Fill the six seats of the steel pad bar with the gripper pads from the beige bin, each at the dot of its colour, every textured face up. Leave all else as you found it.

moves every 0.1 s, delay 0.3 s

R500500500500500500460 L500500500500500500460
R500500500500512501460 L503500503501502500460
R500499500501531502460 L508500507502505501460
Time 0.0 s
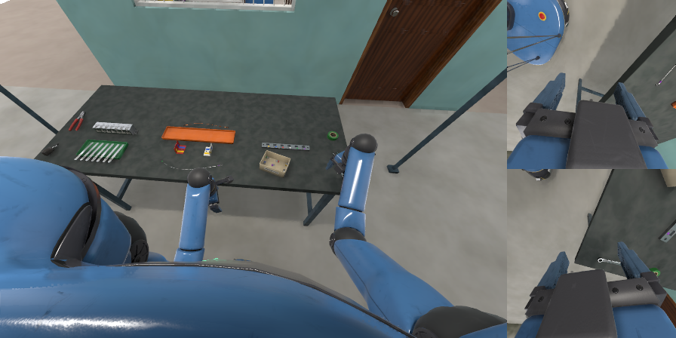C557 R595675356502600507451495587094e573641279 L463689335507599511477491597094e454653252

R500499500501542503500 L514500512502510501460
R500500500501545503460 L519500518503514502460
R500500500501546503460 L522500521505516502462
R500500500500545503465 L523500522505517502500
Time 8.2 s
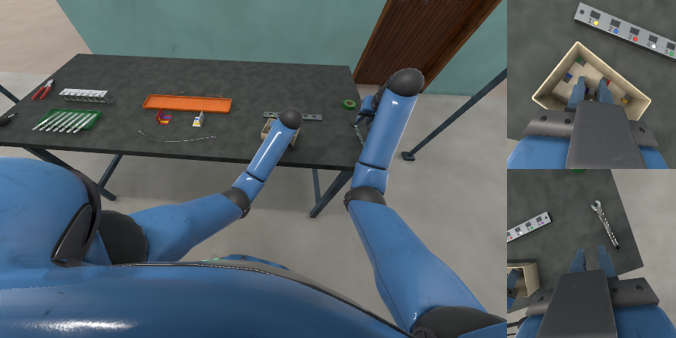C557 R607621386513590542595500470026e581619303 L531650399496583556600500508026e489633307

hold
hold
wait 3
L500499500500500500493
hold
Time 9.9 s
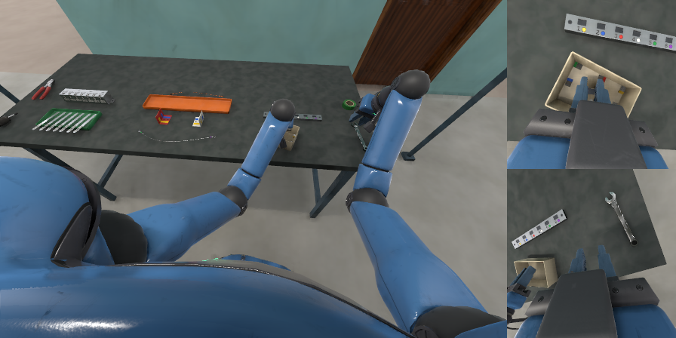C557 R600621386494589546592522469026e582620302 L530642399509584553599498485017e487633309

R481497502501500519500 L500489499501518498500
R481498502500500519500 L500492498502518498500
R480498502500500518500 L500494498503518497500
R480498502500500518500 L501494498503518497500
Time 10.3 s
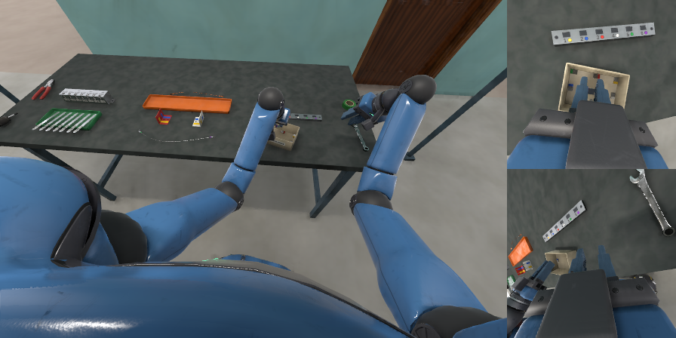C557 R591620387470582549582548468026e585621300 L531635399526583549590497458017e484632312

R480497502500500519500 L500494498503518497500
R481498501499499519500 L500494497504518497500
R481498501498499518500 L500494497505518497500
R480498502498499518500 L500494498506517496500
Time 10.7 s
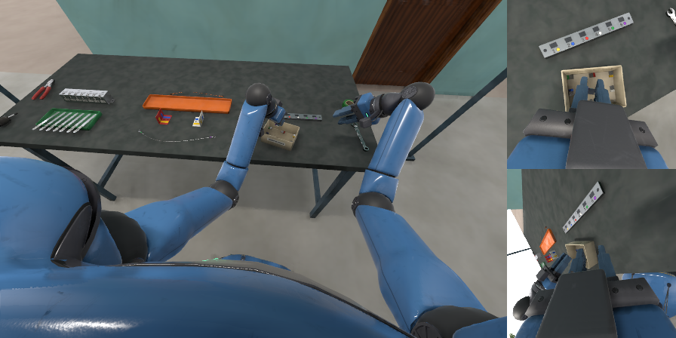C557 R582619388448571548565569468026e586622299 L531632398542580543575496434017e480632314

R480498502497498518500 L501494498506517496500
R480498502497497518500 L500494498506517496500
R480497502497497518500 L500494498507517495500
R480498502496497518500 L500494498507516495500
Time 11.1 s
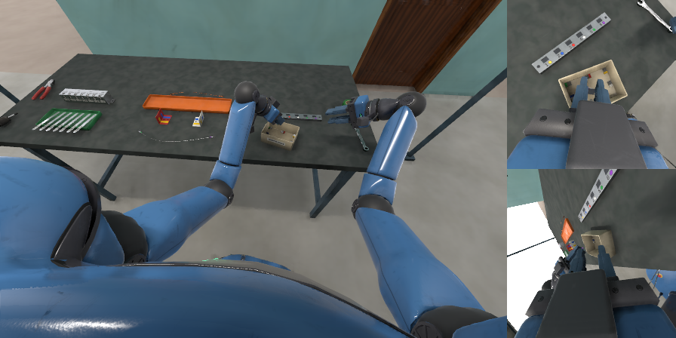C557 R573619389430555545544584466026e586623297 L531630397557574536554499416017e476633315

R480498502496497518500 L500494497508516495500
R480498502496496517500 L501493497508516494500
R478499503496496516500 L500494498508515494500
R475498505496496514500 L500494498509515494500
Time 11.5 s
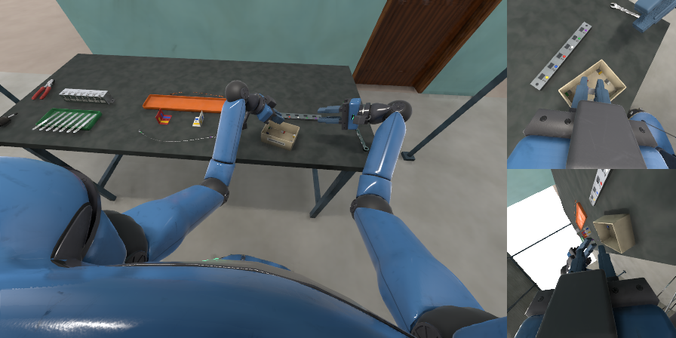C557 R564618390415536539521590463026e585623297 L531627396570567527531506405017e472633316

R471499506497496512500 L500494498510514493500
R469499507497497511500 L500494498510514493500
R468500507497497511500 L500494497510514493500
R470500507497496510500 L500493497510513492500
